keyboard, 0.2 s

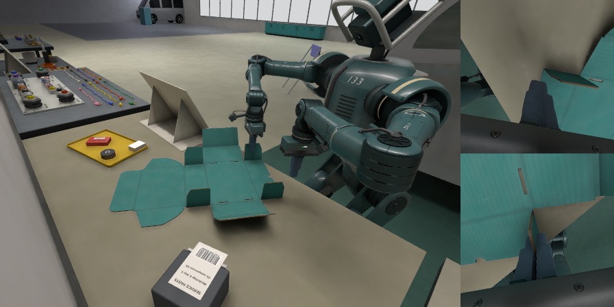R 104 498 887, 0 100 -7, -18 7 98, 2. L 216 448 651, -6 100 -2, -98 -6 -17, 0. Base. Camera 554, 2 51 86, 100 -3 0

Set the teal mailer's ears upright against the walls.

R> d4 r1 s2 e1 x2
